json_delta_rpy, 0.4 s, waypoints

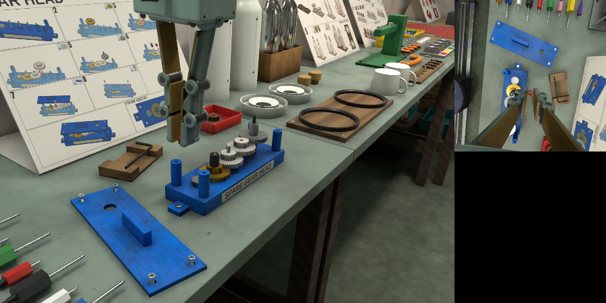R 865 342 94, 2 0 -100, 100 2 2, 14. Base. Camera 464 774 331, 53 -73 -42, -80 -60 4

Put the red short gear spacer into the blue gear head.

{"arm": {"position": {"x": -45.3, "y": -46.4, "z": -0.4}, "rotation": {"roll": -0.3, "pitch": 0.8, "yaw": -0.1}, "grip": 0.05}}
